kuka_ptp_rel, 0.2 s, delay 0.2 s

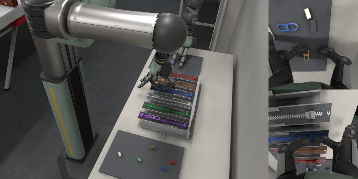R joints 92 4 -112 111 -69 -6 15, 372 26 54, 1 0 -100, -100 0 -1, 6, tips 0 -15 129, 23 91 138, 0 9 131, -23 91 139. L joints 92 65 -122 109 -60 -7 32, 423 367 7, -2 -4 -100, 17 98 -4, 26, tips 0 22 129, 23 -103 129, 0 -21 131, -23 -100 131. Torso joints 804. Base. Camera 511 -760 761, -23 70 -67, 95 31 0

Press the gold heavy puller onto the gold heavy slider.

R: PTP_REL {A1 -0.28, A2 -0.09, A3 -0.25, A4 -0.23, A5 0.18, A6 -0.28, A7 -0.16}
R: GRIP(0.0)
L: PTP_REL {A1 0.06, A2 -1.08, A3 -0.56, A4 -1.24, A5 0.68, A6 0.51, A7 -0.09}
L: GRIP(26.9)
SET_torso({t1 2.8})
